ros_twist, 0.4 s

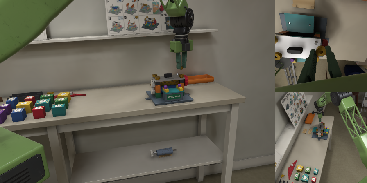R 985 -95 138, 0 0 -100, 89 -46 0, 24. Base. Camera -22 -497 382, 79 53 -32, 54 -84 -5

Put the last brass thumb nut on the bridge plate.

twist: {linear: {x: -0.012, y: 0.033, z: -0.028}, angular: {x: 0.00, y: 0.02, z: 0.37}}
gripper: {position: 0.000}
cmd_vel: {linear: {x: 0.000, y: 0.000}, angular: {z: 0.000}}
